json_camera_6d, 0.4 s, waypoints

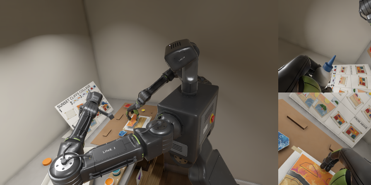R -43 197 1275, 9 89 44, -93 -8 35, 38, tips 15 20 124, 24 72 125, 7 75 125, -10 42 56, -22 42 50. L -250 65 975, -37 35 86, -25 85 -46, 5, tips 15 -33 124, 20 -55 125, 4 -52 124, -13 -52 121, -28 -61 108. Base. Camera 769, -9 -89 -44
{"right": {"position": [-0.043, 0.197, 1.275], "rotation": [-0.349, 0.439, -0.828, -0.933, -0.081, 0.351], "gripper": 0.038, "thumb": [0.015, 0.020, 0.124], "index": [0.024, 0.072, 0.125], "middle": [0.007, 0.075, 0.125], "ring": [-0.010, 0.042, 0.056], "little": [-0.022, 0.042, 0.050]}, "left": {"position": [-0.250, 0.065, 0.975], "rotation": [0.895, 0.385, 0.225, -0.252, 0.854, -0.455], "gripper": 0.005, "thumb": [0.015, -0.033, 0.124], "index": [0.020, -0.055, 0.125], "middle": [0.004, -0.052, 0.124], "ring": [-0.013, -0.052, 0.121], "little": [-0.028, -0.061, 0.108]}, "base": [0.000, 0.000, 0.000]}

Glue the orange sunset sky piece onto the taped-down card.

{"right": {"position": [-0.042, 0.209, 1.279], "rotation": [-0.350, 0.431, -0.832, -0.933, -0.076, 0.353], "gripper": 0.024, "thumb": [0.015, 0.026, 0.123], "index": [0.024, 0.072, 0.124], "middle": [0.006, 0.070, 0.124], "ring": [-0.010, 0.041, 0.057], "little": [-0.021, 0.042, 0.051]}, "left": {"position": [-0.250, 0.065, 0.975], "rotation": [0.894, 0.390, 0.220, -0.260, 0.853, -0.453], "gripper": 0.000, "thumb": [0.014, -0.040, 0.122], "index": [0.021, -0.051, 0.123], "middle": [0.004, -0.052, 0.124], "ring": [-0.012, -0.051, 0.120], "little": [-0.027, -0.060, 0.108]}, "base": [0.000, 0.000, 0.000]}
